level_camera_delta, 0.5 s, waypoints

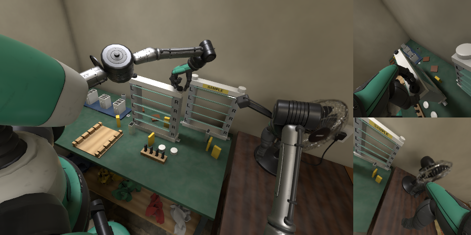R 301 361 338, 2 100 -1, 64 0 77, 66, tips 15 6 125, 23 87 126, 6 87 126, -10 40 66, -21 39 60. L 58 377 721, 1 100 0, 85 -1 -53, 33, tips 15 -22 124, 24 -71 125, 6 -71 125, -10 -40 66, -21 -39 60. Base. Camera 721, 6 62 78, 99 -10 0

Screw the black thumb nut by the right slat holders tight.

R500499499500501500499t500500500i501499500m501499500r500500499l500500500 L500500500500506500499t500498500i500501500m500501500r500500500l500500500 B500501500
